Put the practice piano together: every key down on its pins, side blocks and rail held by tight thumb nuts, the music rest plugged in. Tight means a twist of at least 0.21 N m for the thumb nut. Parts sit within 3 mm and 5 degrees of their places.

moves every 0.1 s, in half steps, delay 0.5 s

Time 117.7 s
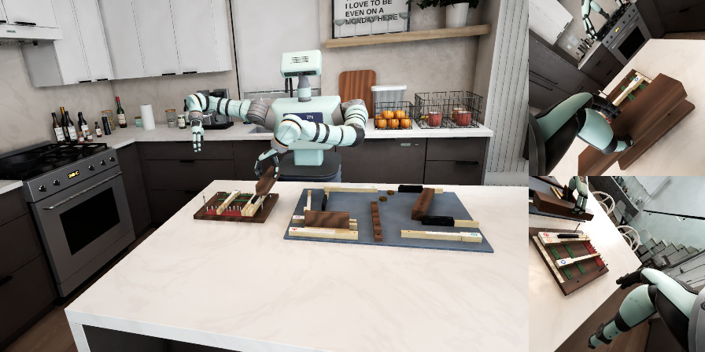C519 R423585600500600500497500400080t513490603i520589604m505590605e415549696 L491603543501600500597499475031t513482604i520439605m506438605e575576568

hold
hold
L506496500
hold
L504496501
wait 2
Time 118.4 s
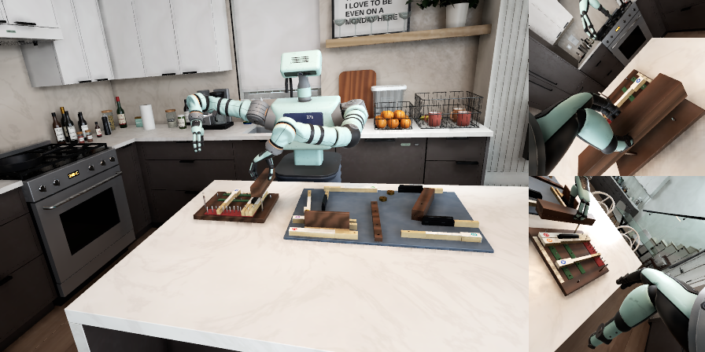C519 R423585600500600500497500400080t513490603i520589604m505590605e415549696 L489605544501600500597499475031t513482604i520439605m506438605e573577569

L506500500501500504500
L508506500504500505500
hold
L504498501
hold
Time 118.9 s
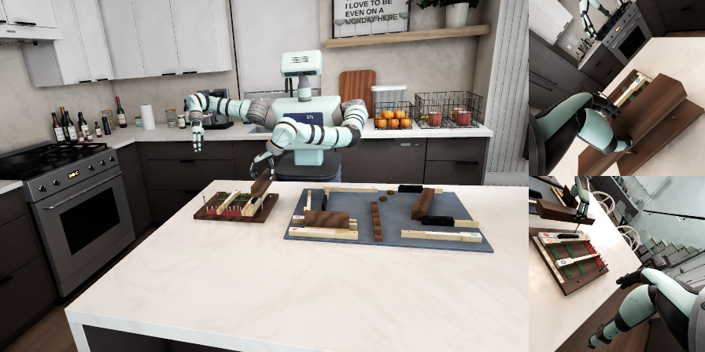C519 R423585600500600500497500400080t513490603i520589604m505590605e415549696 L489605543501600500597499475031t513482604i520439605m506438605e574577569

hold
hold
L504496501498500501500t502485496
hold
hold
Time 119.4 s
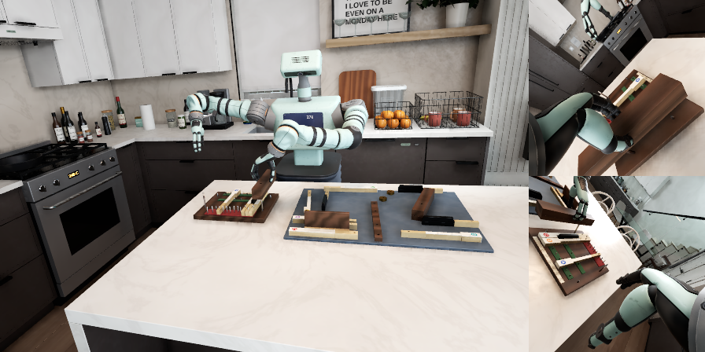C519 R423585600500600500497500400080t513490603i520589604m505590605e415549696 L490606543499600501597502475031t513482604i520439605m506438605e575579568

hold
L503498503
L503500503
L502502501
L502502501
L505502503
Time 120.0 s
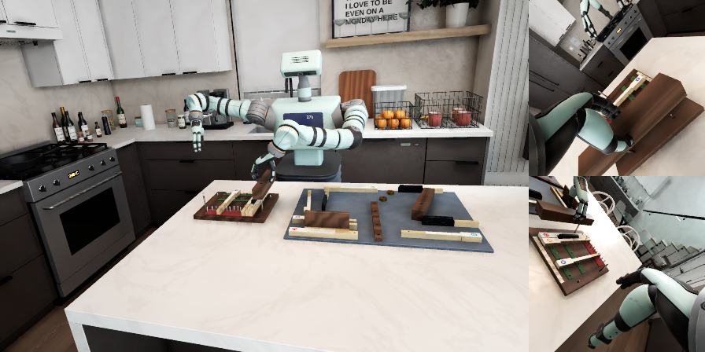C519 R423585600500600500497500400080t513490603i520589604m505590605e415549696 L490607543499600501597501475031t513482604i520439605m506438605e575579568

L505502503
hold
L502498501
hold
hold
